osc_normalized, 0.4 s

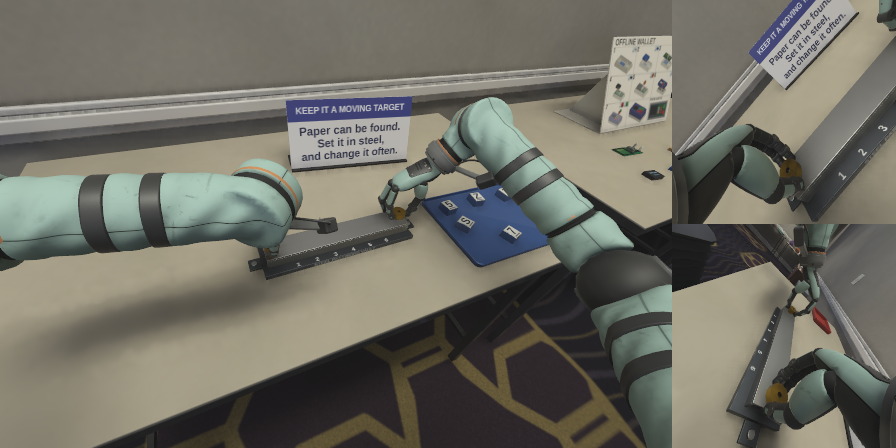R 616 -267 849, 1 0 -100, 14 99 0, 20, tips 13 22 104, 21 54 106, 5 55 106. L 574 -15 848, 1 0 -100, -100 -9 -1, 20, tips 14 -23 104, 21 -55 106, 6 -57 106. Base. Head -14 27. Camera 245 -24 1220, 68 -21 -70, -23 -97 7

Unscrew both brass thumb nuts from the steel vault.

[0.000, 0.003, 0.001, 0.000, 0.000, 0.000, 0.11, -0.003, -0.063, 0.002, -0.006, 0.072, 0.002, 0.000, 0.065, -0.004, 0.000, 0.000, 0.000, 0.000, 0.000, 0.000, 0.10, -0.005, 0.066, 0.002, 0.001, -0.067, 0.002, -0.008, -0.067, 0.002, 0.000, 0.000, 0.000, 0.000, 0.000]
